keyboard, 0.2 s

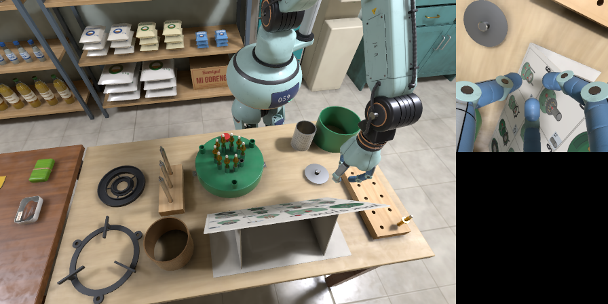R 331 593 364, -1 100 1, 1 1 -100, 26, tips 0 -21 147, 19 11 147, -18 11 147. Base. Camera 766, -1 80 61, 100 1 0

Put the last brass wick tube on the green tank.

> d43 f5 s20 q3 x1
